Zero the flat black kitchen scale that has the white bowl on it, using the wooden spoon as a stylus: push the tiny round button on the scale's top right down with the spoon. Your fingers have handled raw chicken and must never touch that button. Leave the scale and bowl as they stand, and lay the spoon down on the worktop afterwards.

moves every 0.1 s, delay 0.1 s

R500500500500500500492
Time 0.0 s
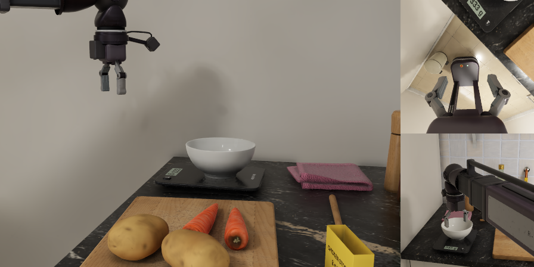C510 R454530496500600500556500417070e432481485

R507500497501499500500
R518500491501497500484
R532500484502494500500
R543500480503492500489
R548500477504491500500
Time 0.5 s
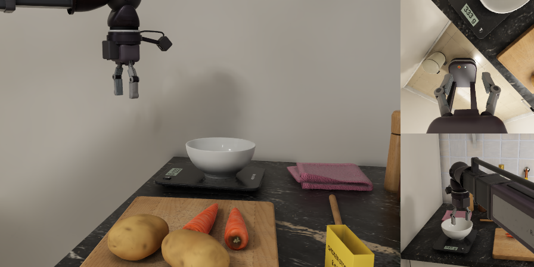C510 R464530491500600502561502421052e439481482

R549500476504491500487
R549499476504491499500
R550499477503490499488
R550499477503490498500
R550499477504490498500
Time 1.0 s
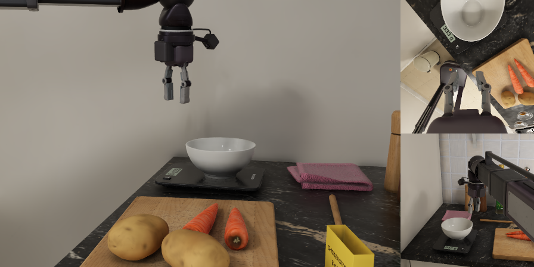C510 R491529479499600509574507433029e464481469

R549499477504489498500
R549499477503489497500
R549499477503489497500
R549499477503489497500
R550499477503489496500
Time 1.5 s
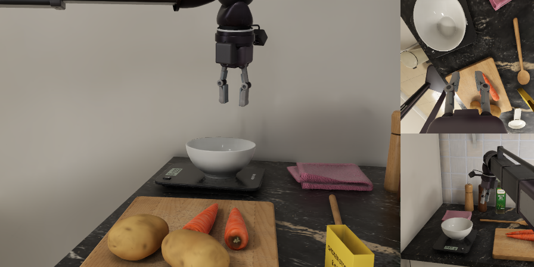C510 R517529467501599516587508450028e490481456

R550499477503489496500
R549499478503489496500
R549499477503489496500
R546499479503489496500
R542499481502490496500
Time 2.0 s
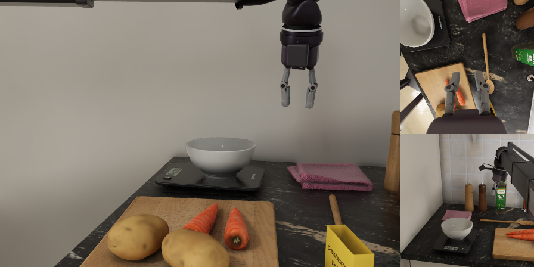C510 R544528454503597522595504470028e515481444

R532499486501493496500
R522499490501495497500
R511499494501497499500
R504499498
hold
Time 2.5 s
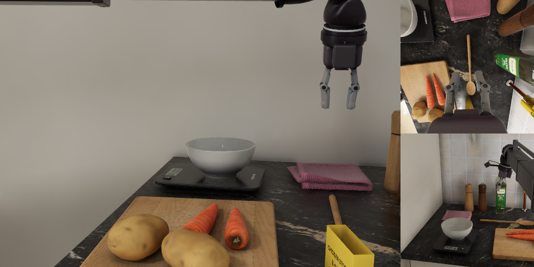C510 R557528448505597525598500481028e530481436

hold
R500500500
R500502500
R500506500e500506500
R500512500e500512500
R500519500e500518500
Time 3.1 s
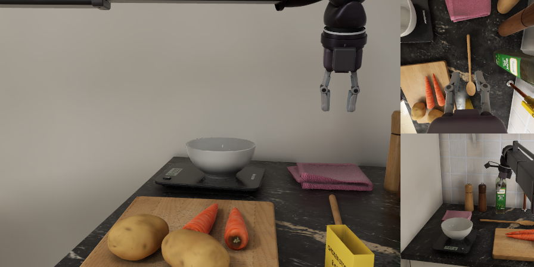C510 R557530449505597525598500480028e530482436

R500524500e500522501
R500529500e500523502
R500529500e500522502
R500528500e500522501
R500529500e500522501
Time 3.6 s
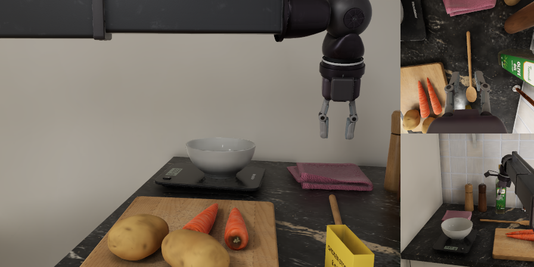C510 R557542449505597524598500480028e530493436

R500528500e500522500
R500529500e500522501
R500528500e500522500
R500528500e500522500
R500528500e500522500
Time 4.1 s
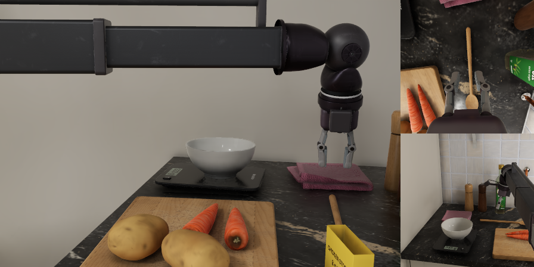C510 R557554449505597524598500480028e530506436

R500528500e500522500
R500528500e500522500
R500526500e500522500
R500522500e499522499
R500515500e499516499
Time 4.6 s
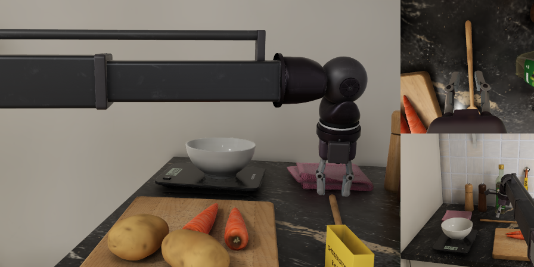C510 R557567449505597525598500480028e530518436

R500506500e500507500
hold
hold
hold
R504500500500499499500
R507500499
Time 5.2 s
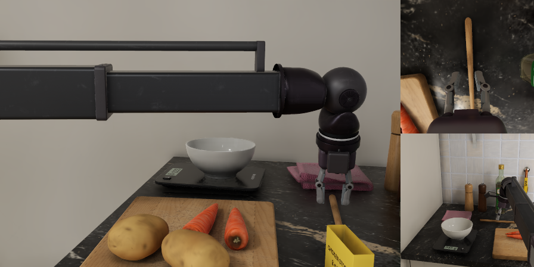C510 R557570449505597525598500480028e530522436

hold
hold
R500500500
hold
hold
hold
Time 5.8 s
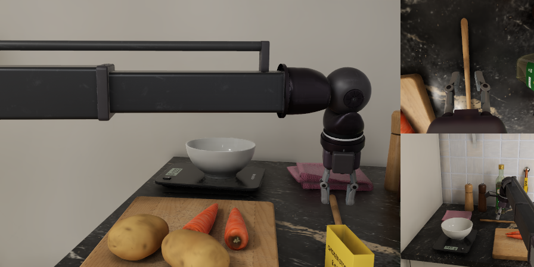C510 R559570448505597525598499481028e531522436

R500501500
R500502500
R500502500
R500502500
R500503500
R500504500
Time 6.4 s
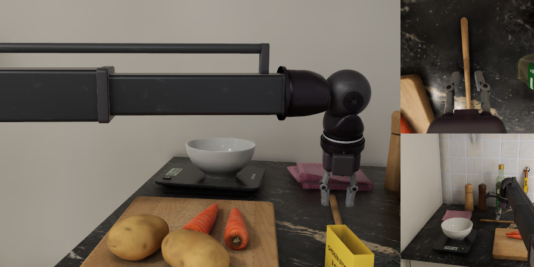C510 R559571448505597525598499481028e531523436

R500504500
R500504500
R500504500
R500505500
R500505500
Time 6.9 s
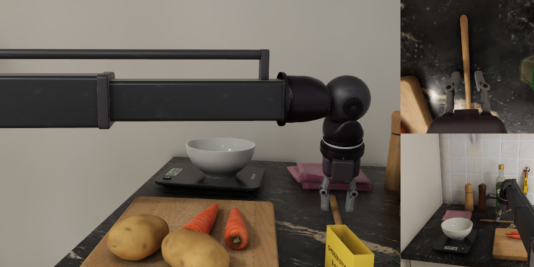C510 R559573448505597525598499481028e531525436

R500505500
R500505500
R500505500
R500505500
R500504500
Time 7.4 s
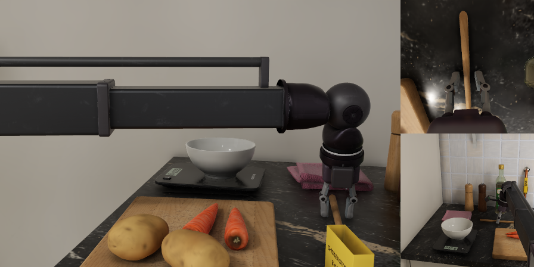C510 R559576448505597525598499481028e531528436

R500500500
hold
hold
hold
hold
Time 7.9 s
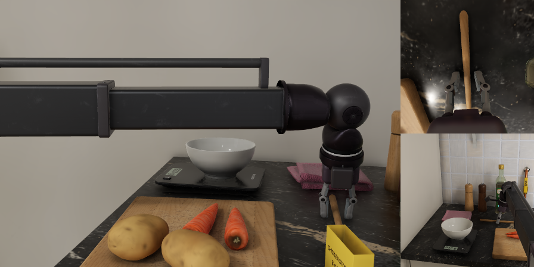C510 R559576448505597526598500481028e531529436

R501500500500500500472
hold
hold
hold
hold
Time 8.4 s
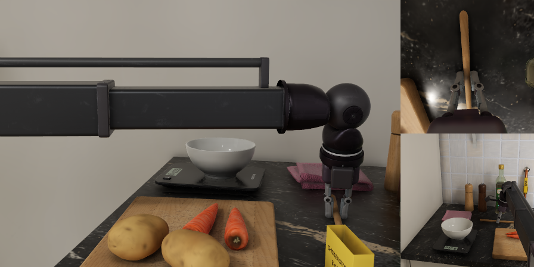C510 R559576448505597526598500481011e532529436

hold
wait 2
R501499500
R501493500e499493500
R500484500e499484500
R499476500e499479499
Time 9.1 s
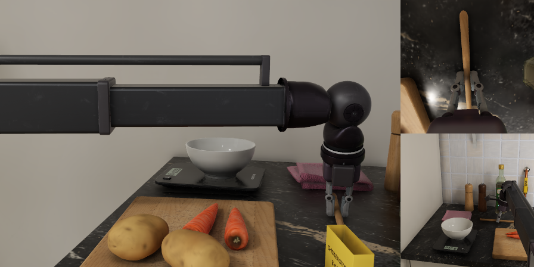C510 R559574448505597526598500481011e531527436

R500471500e499477498
R500470500e499477498
R500471500e499478499
R500472500e500478500
R500475500e500478501
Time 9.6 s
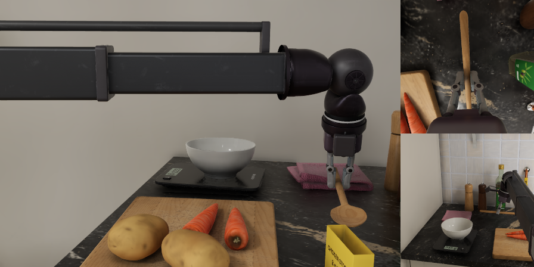C510 R559561448506596527598500481011e531515435

R500482500e500482502
hold
hold
hold
hold
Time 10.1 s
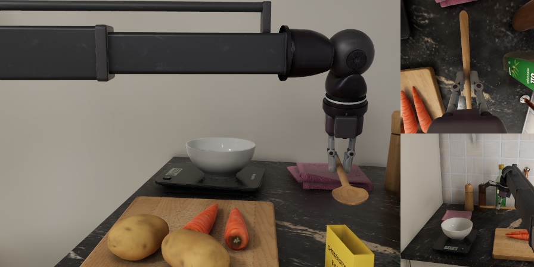C510 R559555448505597526598500481011e531508436

hold
R489501501496498500500
R477503502491496500500
R465504503486495499500
R459503503483494499500
R457502503482493500500
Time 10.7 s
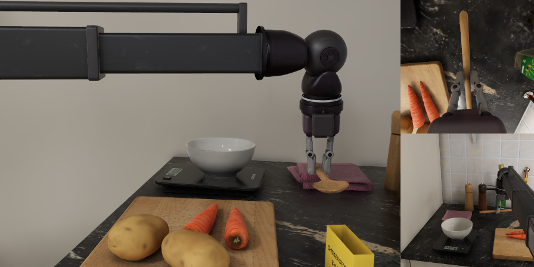C510 R548557449505599511599496487011e523508441

R458500505482493500500
R460498505482492499500
R461496506482492499500
R462494507482492499500
R464493508483492499500
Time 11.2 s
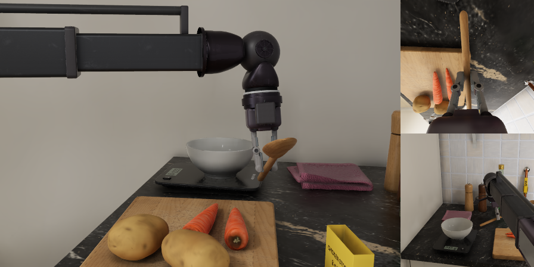C510 R526556451508597479600493503011e500508456

R466491510483492499500
R468489512483492498500
R470487514482492498500
R471485516483492498500
R473484518483491497500
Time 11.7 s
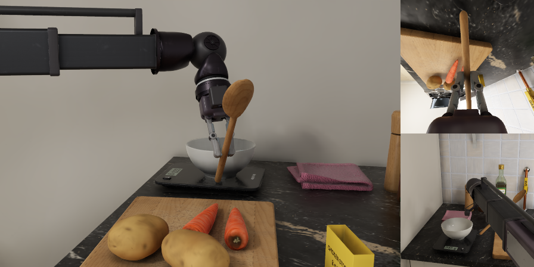C510 R508550458516586451598494521011e478508473

R474483520483491496500
R475481523483491496500
R477480526484491496500
R479479529484491496500
R479478531484491495500
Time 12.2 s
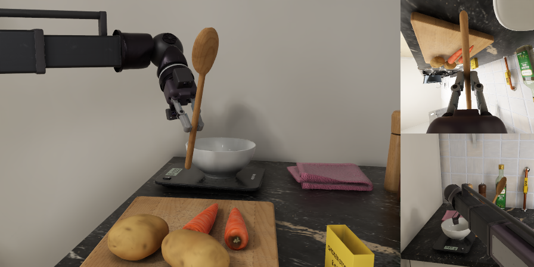C510 R495540470532565431592496539011e458508491

R479477533484491494500
R480476535484491494500
R483478533486492494500
R486481529489493495500
R491487520492495496500
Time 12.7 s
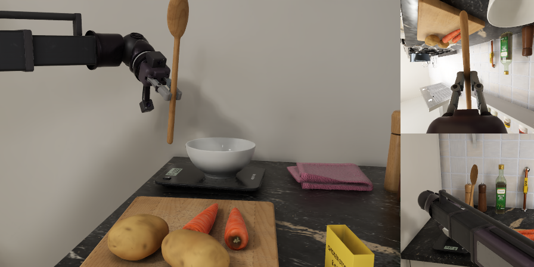C510 R484528488549541423584499554011e441508510

R494492512495498498500
R498496505498499499500
R499498502
hold
R500500501500500500500
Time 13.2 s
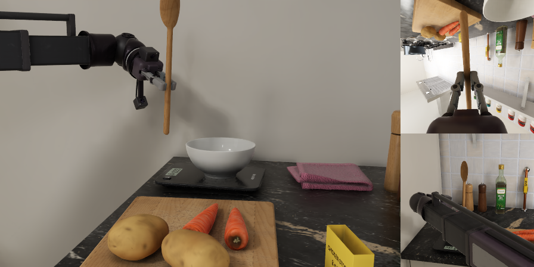C510 R482525492553534423582500557011e436508515

hold
hold
hold
R500504499e500505500
R500512500e500513500
R500521500e500519500
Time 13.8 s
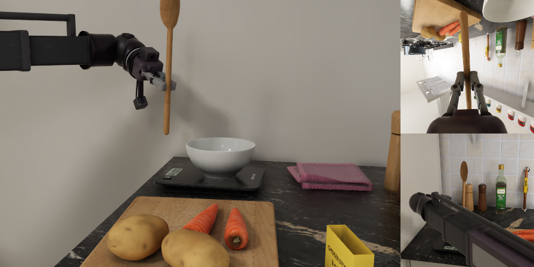C510 R482525492553534423582500557011e436509516

R500526500e500522499
R500528500e501523499
R500527500e501522499
R500526500e500522500
R500525500e500522500
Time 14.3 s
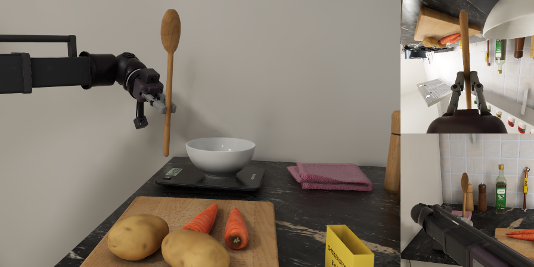C510 R482538492553536423582500557011e436520515

R500521500e500522501
R500513500e499517501
hold
hold
hold
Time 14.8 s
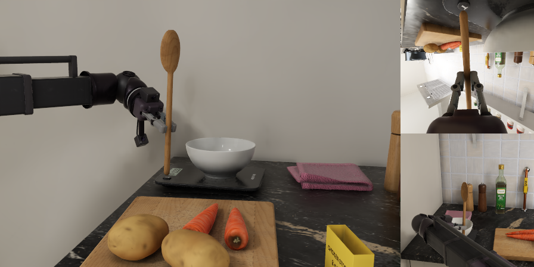C510 R482546492553534423582500557011e436530516

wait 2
R500500500
R500501500
R500502500
R500503500
R500504500
R500504500
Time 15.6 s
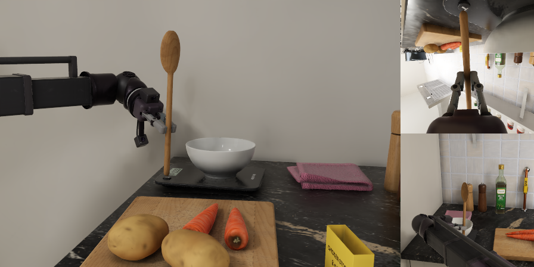C510 R482547492553534423582500557011e436530515

R500504500
R500504500
R500505500
R500500500e500499500
hold
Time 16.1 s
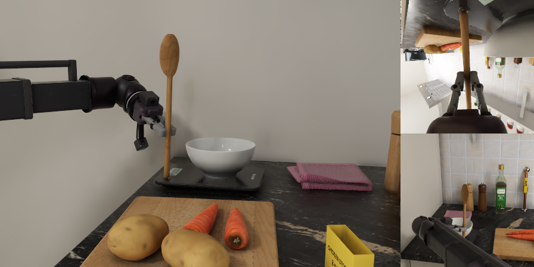C510 R482548492554533422582500557011e435533516

hold
hold
hold
R501499500
R500494500e500494500
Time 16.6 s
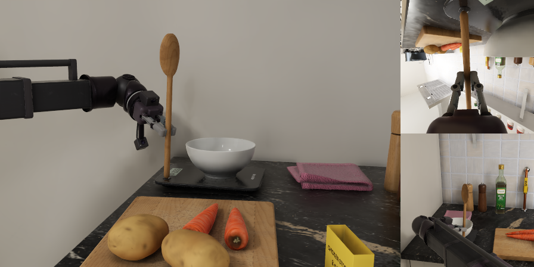C510 R482548492553534423582500557011e436532515

R500486500e500486500
R500478500e500480501
R500472500e500477501
R500470500e499477501
R500472500e500478501
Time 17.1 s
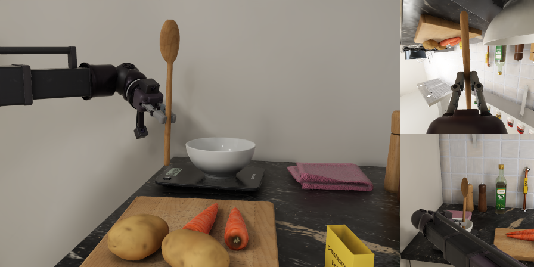C510 R482540492554534422582500557011e435524516

R500473500e500478501
R500474500e500478500
R500476500e500478500
R500482500e501479499
R500490500e501488499
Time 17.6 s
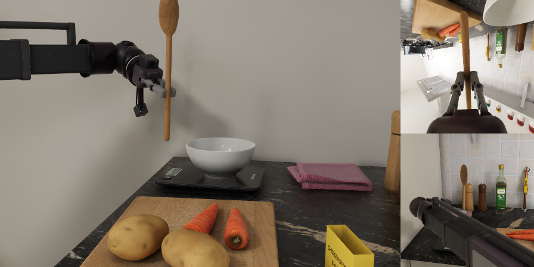C510 R482527492554533422582500557011e435511516

hold
hold
hold
hold
R505506490503502501500
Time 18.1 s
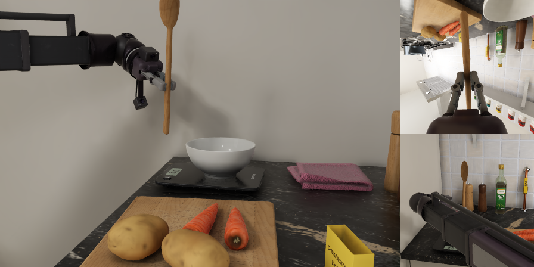C510 R482525492553534423582500557011e436508515

R510513480507504503500
R516519470511507505500
R518522465514509507500
R520524464516509507500
R520524466516509506500
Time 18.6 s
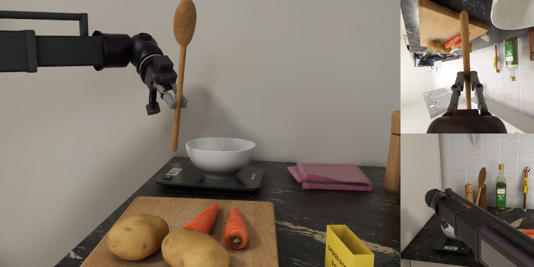C510 R489533479541552425588498547011e445508505

R520523469516509505500
R521521472516509504500
R523520474516509504500
R524519477516509504500
R525518480517509504500
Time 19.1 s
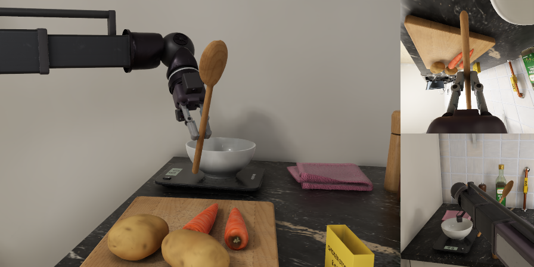C510 R501545463524576439595495530011e464508486

R526516482517509503500
R528514484517508502500
R530513486517508502500
R531511487517508502500
R533510489517508502500
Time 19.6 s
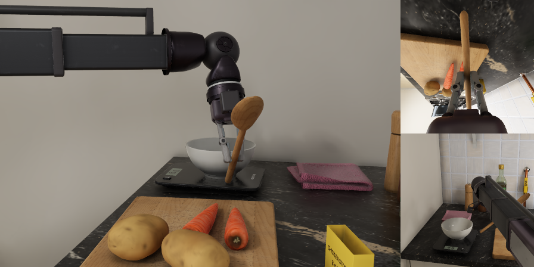C510 R516553454511592464599493512011e484508468

R535508492517508502500
R537506493517508501500
R538504494517508501500
R539502495517508501500
R541501496517507500500
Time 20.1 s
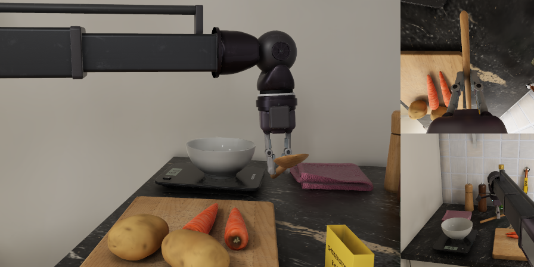C510 R536557450505600494600495495011e506508452

R542499496517507500500
R539497497516506500500
R534496497514506500500
R525496498510504500500
R516497498506502500500
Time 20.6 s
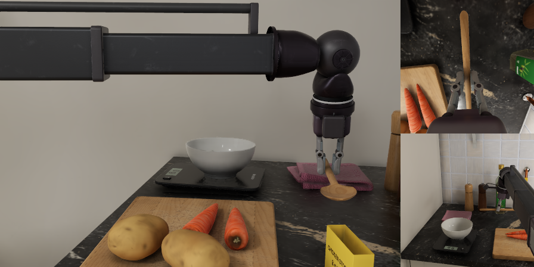C510 R556556448505597522598499482011e527508438

R508498499503501500500
hold
hold
hold
R500502500
R500508500e500508501
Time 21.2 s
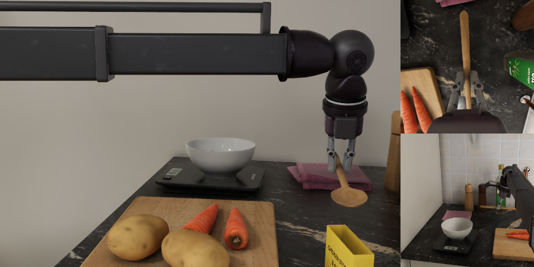C510 R559555448505596526598500481011e531508435

R500516500e500516501
R500523500e500521501
R500528500e500523502
R500529500e500523503
R500528501e500522502
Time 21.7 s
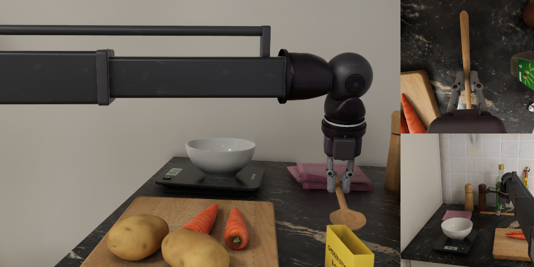C510 R559565448505597525598500481011e531517436

R500527500e500522501
R500523500e499522499
R500515500e499516498
hold
hold
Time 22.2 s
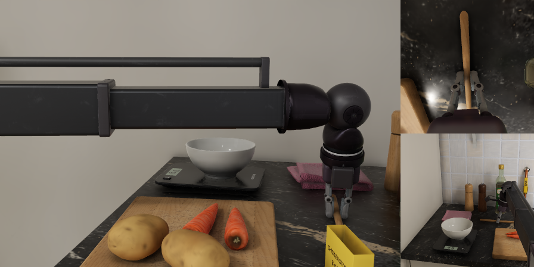C510 R559576448505597526598500481011e531528436

hold
hold
R499500500500500500531
hold
R500500500
hold
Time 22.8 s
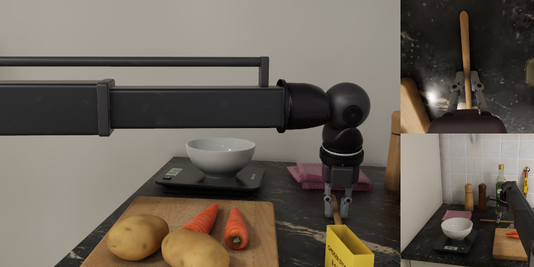C510 R559575448505597526598500481016e531528435

hold
hold
hold
hold
R500498500
R500492500e500492500
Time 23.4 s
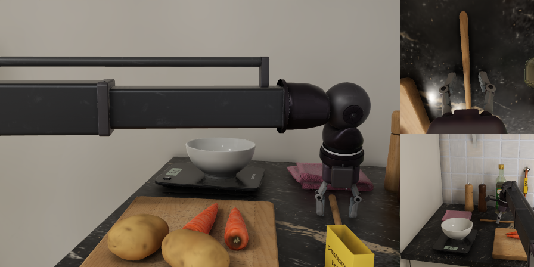C510 R559575448505597526598500481042e531528435

R500484500e500484500
R500476500e500479499
R500471500e499477498
R500471500e499477498
R500471500e500478499
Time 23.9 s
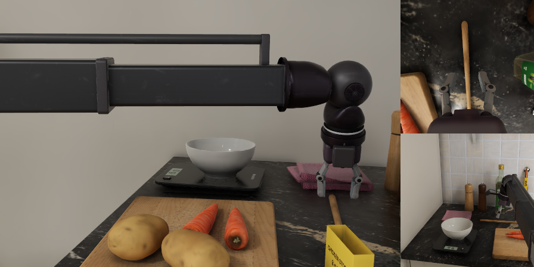C510 R559566448505596527598500481042e531520435

R500472500e500478500
R500473500e500478500
R500477500e500478502
R500484500e500484502
hold
